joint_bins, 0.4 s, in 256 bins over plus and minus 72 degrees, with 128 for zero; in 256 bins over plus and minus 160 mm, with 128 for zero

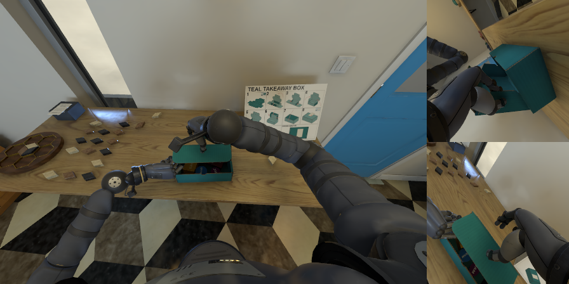R joints 60 20 -60 128 31 -100 57, 460 11 238, 16 7 -99, 91 38 17, 60, tips 15 9 124, 24 84 125, 6 84 125, -10 40 66, -22 39 60. L joints -1 35 -15 118 87 -47 -143, 478 103 123, 87 -44 -21, 47 87 15, 4, tips 17 -30 124, 22 -47 124, 6 -52 122, -11 -43 56, -22 -42 51. Torso joints 786. Base. Head -6 49. Camera 127 -9 615, 65 -7 -76, -11 -99 0

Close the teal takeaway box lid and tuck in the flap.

123 131 124 131 118 132 130 159 128 128 128 128 128 128 128 128 128 128 128 128 128 128 128 128 128 128 128 128 128 128 0 128 128 128 128 128 128 128 128 128 128 128 128 128 128 128 128 128 128 128 128 128
